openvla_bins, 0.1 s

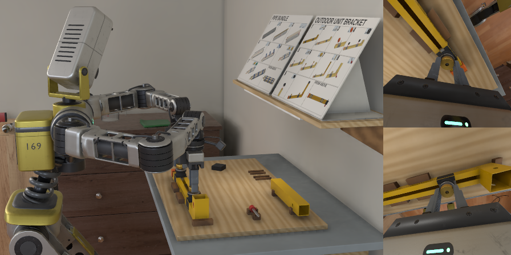R 7 183 1732, 1 98 21, 14 21 -97, 30. L -39 129 1983, 0 98 21, -76 -13 63, 30. Base. Camera 1431, -1 -98 -21

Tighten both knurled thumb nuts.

128 128 128 128 168 137 0 128 128 128 129 170 137 3 128 128 128
